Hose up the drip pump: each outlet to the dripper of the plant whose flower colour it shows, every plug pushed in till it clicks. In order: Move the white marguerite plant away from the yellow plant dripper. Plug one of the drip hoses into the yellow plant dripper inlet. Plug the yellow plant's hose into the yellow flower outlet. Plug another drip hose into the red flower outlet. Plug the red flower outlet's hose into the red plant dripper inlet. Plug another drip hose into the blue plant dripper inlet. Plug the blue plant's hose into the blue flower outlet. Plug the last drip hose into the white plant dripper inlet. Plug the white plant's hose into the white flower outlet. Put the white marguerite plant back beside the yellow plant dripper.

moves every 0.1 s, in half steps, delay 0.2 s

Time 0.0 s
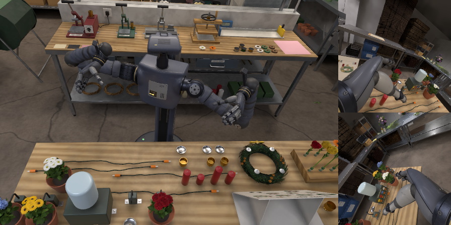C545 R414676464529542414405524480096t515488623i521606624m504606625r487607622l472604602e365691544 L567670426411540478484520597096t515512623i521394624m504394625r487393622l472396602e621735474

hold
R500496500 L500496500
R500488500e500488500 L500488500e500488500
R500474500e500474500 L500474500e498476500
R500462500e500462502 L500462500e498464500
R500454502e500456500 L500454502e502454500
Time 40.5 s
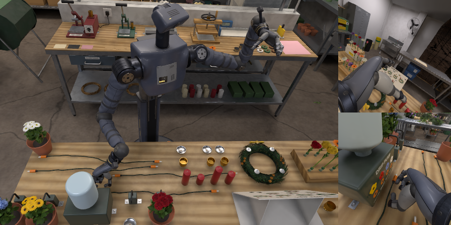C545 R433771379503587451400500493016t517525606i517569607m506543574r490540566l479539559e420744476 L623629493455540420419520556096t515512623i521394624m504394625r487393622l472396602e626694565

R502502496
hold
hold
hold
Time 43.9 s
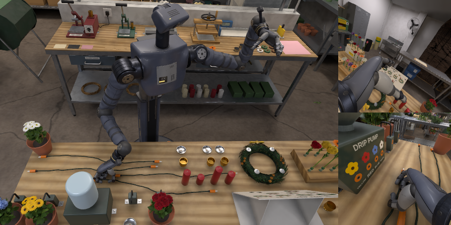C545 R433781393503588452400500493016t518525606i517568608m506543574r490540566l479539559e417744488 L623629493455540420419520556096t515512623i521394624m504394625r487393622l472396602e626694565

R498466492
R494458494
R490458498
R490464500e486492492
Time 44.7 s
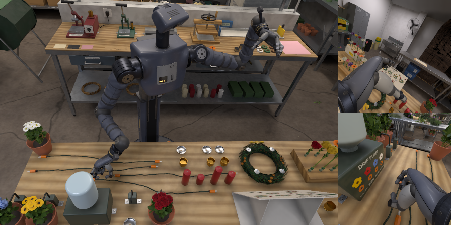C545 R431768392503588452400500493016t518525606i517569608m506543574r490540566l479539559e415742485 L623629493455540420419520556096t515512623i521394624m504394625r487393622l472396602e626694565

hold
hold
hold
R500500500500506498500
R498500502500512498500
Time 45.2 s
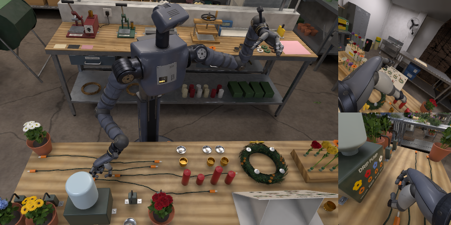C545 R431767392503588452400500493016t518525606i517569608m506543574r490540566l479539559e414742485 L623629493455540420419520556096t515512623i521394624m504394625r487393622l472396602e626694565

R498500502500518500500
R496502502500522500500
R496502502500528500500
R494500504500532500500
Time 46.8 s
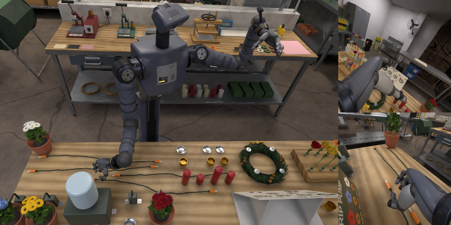C545 R425768395463588469436501577016t518525606i517569608m506543574r490540566l479539559e462748467 L623629493455540420419519556096t515512623i521394624m504394625r487393622l472396602e626694565

R496502502500528500500e540482468
R496500502500524500500e532482472
R496500502500522502500
R496500502500518502500e518486478
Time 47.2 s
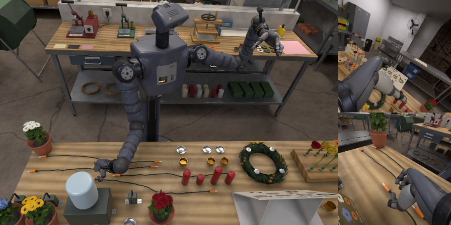C545 R423768396457588478457501590016t518525606i517569608m506543574r490540566l479539559e471744460 L623629493455540420419519556096t515512623i521394624m504394625r487393622l472396602e626694565

R496500502500514500500
R498500502500510500500
hold
hold
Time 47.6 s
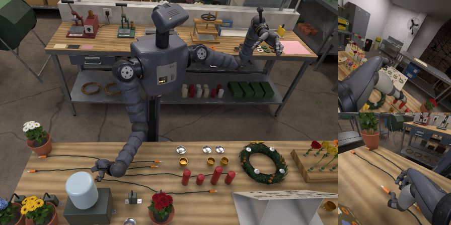C545 R422769397455587483465501594016t518525606i517569608m506543574r490540566l479539559e473742456 L623629493455540420419519556096t515512623i521394624m504394625r487393622l472396602e626694565

R500500500
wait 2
R494512498500502498500
R488524496500506498500
R484532494500508500500e480502490
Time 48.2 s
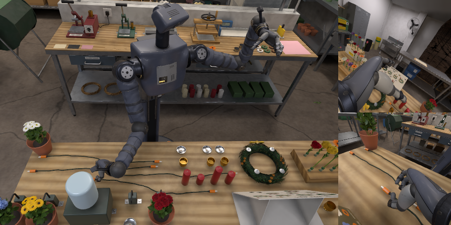C545 R422770397455588483467501594016t518525606i517569608m506543574r490540566l479539559e473742456 L623629493455540420419519556096t515512623i521394624m504394625r487393622l472396602e626694565

R482538492502506500500
R482536494502504500500
R486530496e500494492
R488520498e506494494
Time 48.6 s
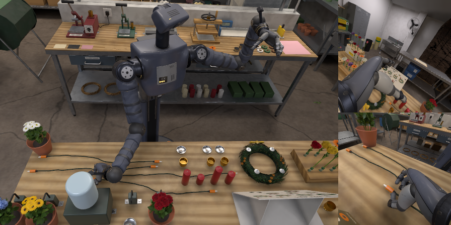C545 R418777395454588486470499596016t518525606i517569608m506543574r490540566l479539559e469742454 L623629493455540420419520556096t515512623i521394624m504394625r487393622l472396602e626694565

R494514498e508496494
hold
R498502500
R498500500
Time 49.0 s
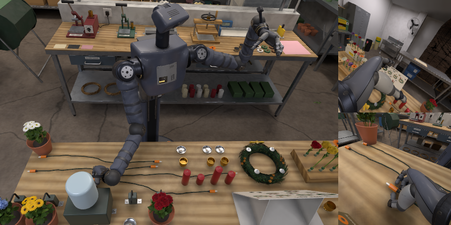C545 R417780395454588486471500596016t518525606i517569608m506543574r490540566l479539559e471741452 L623629493455540420419519556096t515512623i521394624m504394625r487393622l472396602e626694565

hold
Rt500504500i500495500
Rt500505500
Ri501495500
Ri501494500
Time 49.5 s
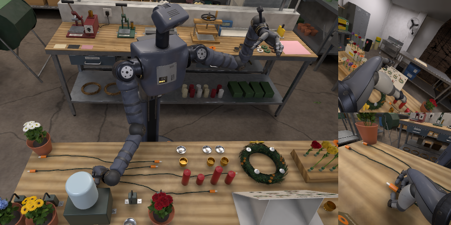C545 R417780395454588486471500596013t518527606i517567608m506543574r490540566l479539559e471741453 L623629493455540420419520556096t515512623i521394624m504394625r487393622l472396602e626694565

Ri501494500
Rt500501500i500494500
Rt500502500i500494499
Rt500503498i500495497r500500499
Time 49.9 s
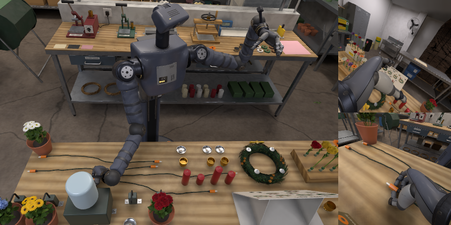C545 R416780395454588486471500596007t518530606i518560608m506543574r490540566l479539559e471741453 L623629493455540420419520556096t515512623i521394624m504394625r487393622l472396602e626694565

Rt502514493i503487491m500500497r500500497l500500498
Rt503522487i505480485
Rt503524485i505478483m500500497r500500497l501500497
Rt503525485i505475482m500500497r500500497
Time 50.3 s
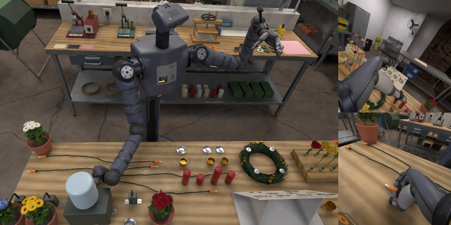C545 R417780395454588486471500596004t518532606i519558608m506543573r490540565l479539558e471741453 L623629493455540420419520556096t515512623i521394624m504394625r487393622l472396602e626694565

Ri505476483m500500497r500500497l501501498
Rt503520488i504479486m500500497r500500497l500500498
Rt503517489i504482487m500500497r500500497l500500498
Rt503520487i504480485m500500497l500500498
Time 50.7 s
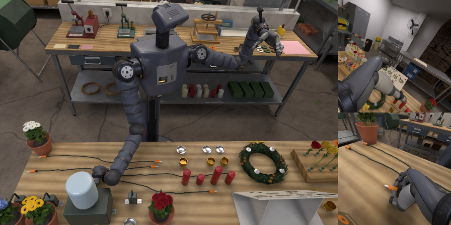C545 R417780395454588486471500596003t517533607i519558609m506543569r490540561l479540556e471741452 L623629493455540420419520556096t515512623i521394624m504394625r487393622l472396602e626694565

R498500500t503517489i504482487m500500497r500501497l500501498
R498490500t503520487i505480485m500500497l500501498
R498478498498498500500t503519488r500501498l500501498
R492468498498490498500t502515491i504484489m500501497r500501498l500501498
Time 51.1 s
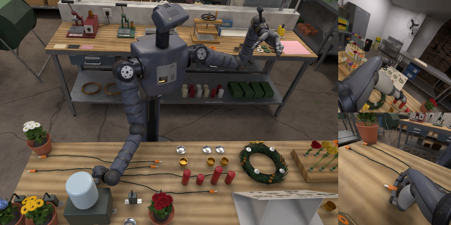C545 R416779395454588486470500596003t517533607i518558609m506543565r490540558l479540553e471741452 L623629493455540420419519556096t515512623i521394624m504394625r487393622l472396602e626694565

R486464498498482498500t502512493i503487491
R480462496496476496500m500501499r499501499l500501499
R476462494494470496500m500501500r499502499
R470464494494466494500
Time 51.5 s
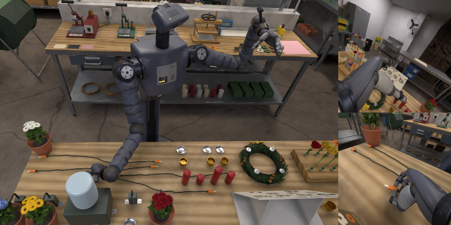C545 R414772394458588479459503591003t517533607i518558609m506544562r490541556l478542551e470742455 L623629493455540420419519556096t515512623i521394624m504394625r487393622l472396602e626694565

R468466494496462494500
R466468492496462494500
R462472492496462494500
R458478490496462494500
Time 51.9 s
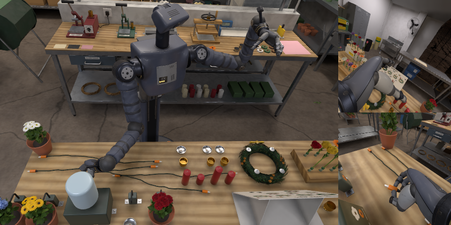C545 R409766392468589467439507579004t517533607i518558609m506545562r490543555l478542551e465745460 L623629493455540420419519556096t515512623i521394624m504394625r487393622l472396602e626694565

R456486490496462492500
R452492490496464492500
R452496488498464492500e448506514
R452500488498462492500
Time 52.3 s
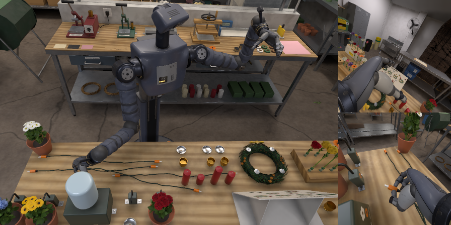C545 R400761390484589458420513559004t517533607i518558609m506545562r490543555l478542551e457747463 L623629493455540420419519556096t515512623i521394624m504394625r487393622l472396602e626694565

R450504488498462492500t502513492i503485490
R452508488498462492500t503516491i504483489
R454510488500464492500t503518488i504481486
R456514490500466492500t503521486i505479484
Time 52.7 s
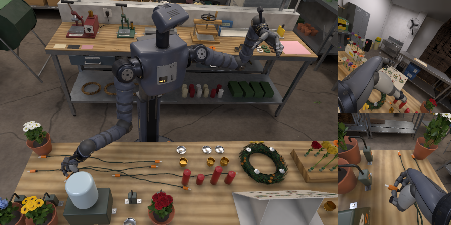C545 R389762386504589454407520531004t517533607i519558609m506545562r490543555l478542551e446748466 L623629493455540420419520556096t515512623i521394624m504394625r487393622l472396602e626694565

R460516490500468494500t504523484i506477482
R468518492500472494500t504525482i506475479
R474520494500474494500
R478518496502478496500t503522485i505478483
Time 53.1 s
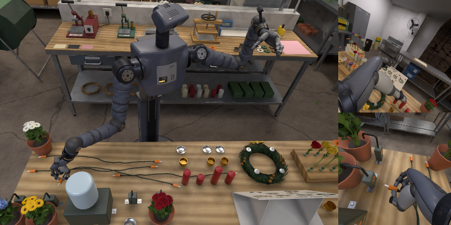C545 R382766384519589458403525508004t517533607i518558609m506545562r490543555l478542551e436747467 L623629493455540420419520556096t515512623i521394624m504394625r487393622l472396602e626694565

R482514496502484498500t503518489i504481487m500501498r500501499l500501499
R486510496500488498500t502513492i503485490
R490506498500492498500t502511493i503486491m500500499
R494502500500496500500m500499501l501499500
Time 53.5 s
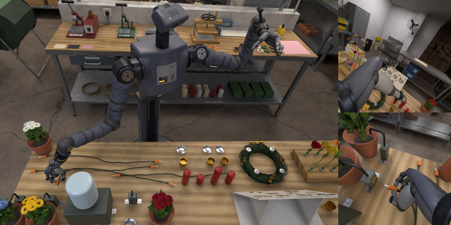C545 R378769383527588461404527496004t517533607i518558609m506546561r490543555l478543550e431746468 L623629493455540420419520556096t515512623i521394624m504394625r487393622l472396602e626694565

R498502500500498500500r500500501l501499501
hold
hold
hold
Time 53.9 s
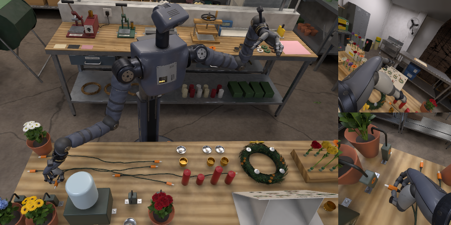C545 R377769383528588462404528493004t517533607i518558609m506545562r490543556l478542551e430746468 L623629493455540420419520556096t515512623i521394624m504394625r487393622l472396602e626694565

R500502492496498500500
R500502484494496498500
R500504478492496498500
R500502474492496500500
R502502474
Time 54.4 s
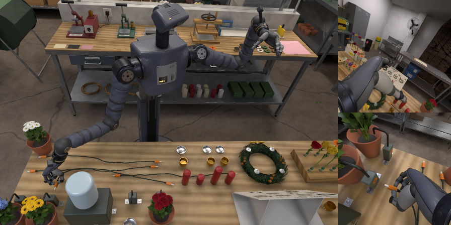C545 R377770380530586459405528490004t517533607i518558609m506545562r490543556l478542551e430745467 L623629493455540420419520556096t515512623i521394624m504394625r487393622l472396602e626694565

R502500476498498500500
R500500482498500500500
R500498486
R502500488
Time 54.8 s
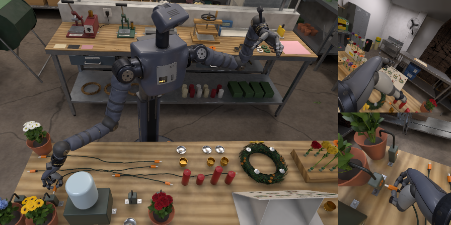C545 R378770376530585458405528488004t517533607i518558609m506545562r490543556l478542551e430744464 L623629493455540420419520556096t515512623i521394624m504394625r487393622l472396602e626694565

R502500488e492496494
R502500486
R504498484
R506496482t502513493i503485491m500500501
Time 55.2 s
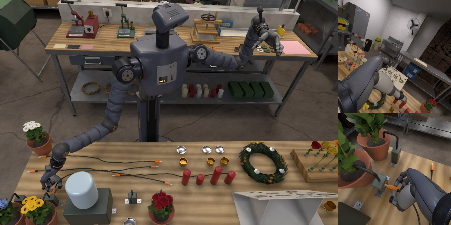C545 R378770373530585457405528489003t517533607i518558609m506545562r490543556l478542551e429744463 L623629493455540420419520556096t515512623i521394624m504394625r487393622l472396602e626694565

R508496480t503515491i504483488
R510496476t503518489i504481486
R512496476t504520487i505478484 L502502498
R514496474t505523485i506476482
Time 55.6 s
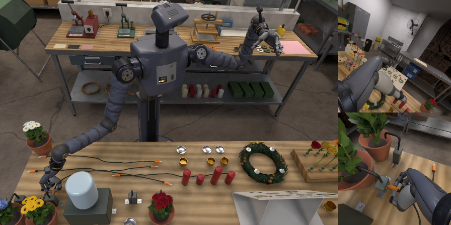C545 R378770371530586458405528489003t516533606i518558609m506545563r490543556l478542551e429743461 L623629494455540420419520556096t515512623i521394624m504394625r487393622l472396602e626694565

R516498476t505524483i506474479
R516496478i506474480 L504502496
R518494478498496500500 L506502496
R520494476t505523484
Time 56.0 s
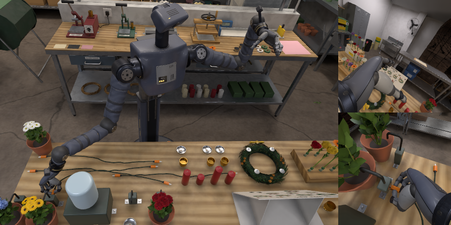C545 R378770369529586458404528490002t516535605i518559609m506545563r490543556l478542551e429742459 L622629494455540420419520556096t515512623i521394624m504394625r487393622l472396602e626694565

R520494476
R520492476
R520494480
hold
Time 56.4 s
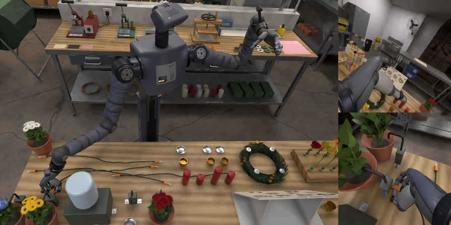C545 R379770368530586458405528490002t516537605i518561609m506545563r490543556l478542551e430742459 L622629494455540420419520556096t515512623i521394624m504394625r487393622l472396602e626694565

hold
hold
L508504492
R516494482t504516490i505476486
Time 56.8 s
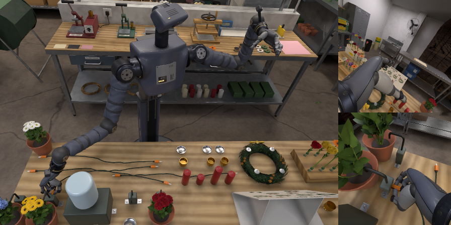C545 R379770368530586458405528490001t516538604i518562609m506545563r490543556l478542551e430742458 L622629494455540420419520556096t515512623i521394624m504394625r487393622l472396602e626694565

R510496492t501506497i501491496
R504498500t500499500i500500501
R502500502t500498500i500502500
Rt500496501i500503500 L504502498
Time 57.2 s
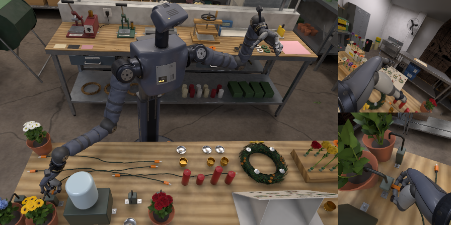C545 R379770368530585457405528489002t516537605i517563609m506545563r490543556l478542551e429743459 L623629494455540420419520556096t515512623i521394624m504394625r487393622l472396602e626694565

Rt500495501i500503499
R500502502t500491501i499505498m500499505r500498504l500498504 L498500496
Rt501492501m500499506r500499503l500499503
R498498504m500500506r500498507l501498506
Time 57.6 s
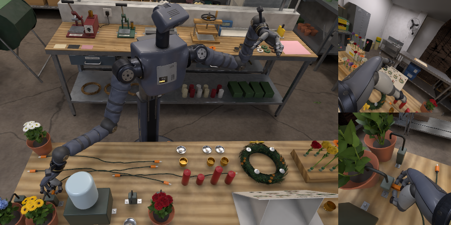C545 R380770368530585457405528488012t516530606i517569608m506544565r490542558l478541552e429743459 L623629493455540420419519555096t515512623i521394624m504394625r487393622l472396602e626694565

R496488506i500500499m500500506r500499504l500500503
R496478512i500498500m500500505r500500504l500500503
R512472518498498502500t500499500m500499504r500500502l500500502 L500498502
R536474520494496504500r500500502
